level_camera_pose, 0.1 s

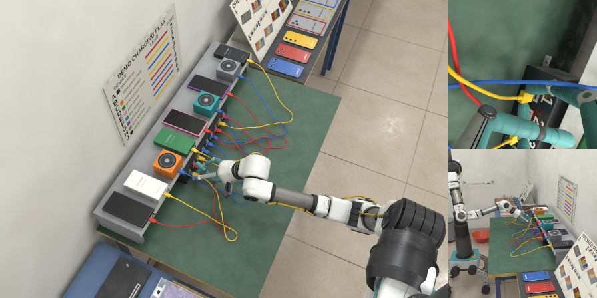R -110 1347 776, -69 66 30, -50 -73 47, 41, tips 0 53 154, 14 3 200, -10 8 200. Base. Camera 1385, -1 83 55, 100 1 0
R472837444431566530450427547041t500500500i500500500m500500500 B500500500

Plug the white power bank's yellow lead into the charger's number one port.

R471837445431566529450427547026i490499497m510498497
